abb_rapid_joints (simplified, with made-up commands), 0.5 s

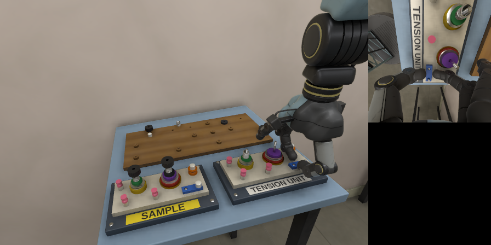R joints 25 19 -10 143 15 15 -16, 394 -230 40, 5 -3 -100, 84 -54 6, 13, tips 0 -20 158, 30 114 165, 0 17 160, -30 115 165. Torso joints 524. Base. Camera 307 201 382, 64 -59 -50, -71 -70 -8
MoveAbsJ [25.2,19.4,-10.4,142.8,14.5,15.2,-16.0], v10, fine, tool0;
g_MoveTo 13.3;
Set_thumb [0.0,-19.7,157.8];
Set_index [30.3,114.2,164.8];
Set_middle [0.0,16.8,160.4];
Set_ring [-30.3,115.4,165.0];
Set_torso [523.5];
Set_base [0.0,0.0,0.0];

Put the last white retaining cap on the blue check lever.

MoveAbsJ [20.0,12.3,-11.8,138.1,7.2,26.6,-17.3], v200, fine, tool0;
g_MoveTo 14.2;
Set_thumb [0.0,-19.4,157.8];
Set_index [30.3,124.4,157.9];
Set_middle [0.0,18.0,160.4];
Set_ring [-30.3,124.3,157.6];
